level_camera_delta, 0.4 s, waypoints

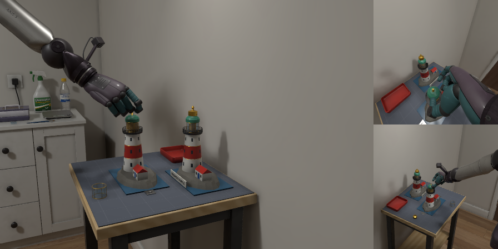R -151 163 887, 38 80 46, 77 0 -64, 30, tips 16 16 108, 16 78 108, 6 43 74, -10 40 66, -21 39 60. Base. Camera 346, 0 22 98, 100 -1 0

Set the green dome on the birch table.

R506528506500500500497t500502499i500498499m500500500r500500500l500500500 B500500500
